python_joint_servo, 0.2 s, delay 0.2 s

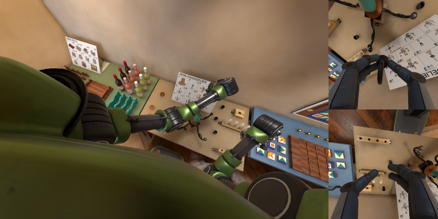R joints 21 -3 126 -31 -99 -135, 402 -400 1141, -1 3 -100, -21 98 3, 22, tips 0 -20 146, 12 19 146, -12 19 146. L joints -40 35 72 -37 -97 -95, 597 -130 1139, 8 -13 -99, 65 76 -5, 17, tips 0 17 144, 12 -17 146, -12 -17 146. Torso joints 844. Base. Camera 90 21 1828, 39 16 -91, 38 -92 0
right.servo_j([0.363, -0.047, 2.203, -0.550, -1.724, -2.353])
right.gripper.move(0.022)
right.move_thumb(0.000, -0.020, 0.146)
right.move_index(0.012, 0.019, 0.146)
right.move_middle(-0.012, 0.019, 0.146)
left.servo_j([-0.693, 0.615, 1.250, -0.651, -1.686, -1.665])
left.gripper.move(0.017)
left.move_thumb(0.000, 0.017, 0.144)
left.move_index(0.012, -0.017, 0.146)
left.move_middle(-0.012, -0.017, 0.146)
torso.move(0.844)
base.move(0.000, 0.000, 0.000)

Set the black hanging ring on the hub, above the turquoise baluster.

right.servo_j([0.365, -0.058, 2.220, -0.548, -1.725, -2.356])
right.move_thumb(0.000, -0.021, 0.145)
left.servo_j([-0.696, 0.603, 1.277, -0.655, -1.697, -1.670])
left.gripper.move(0.002)
left.move_thumb(0.000, -0.002, 0.136)
left.move_index(0.012, 0.001, 0.139)
left.move_middle(-0.012, 0.001, 0.139)
base.move(-0.011, 0.002, 0.000)
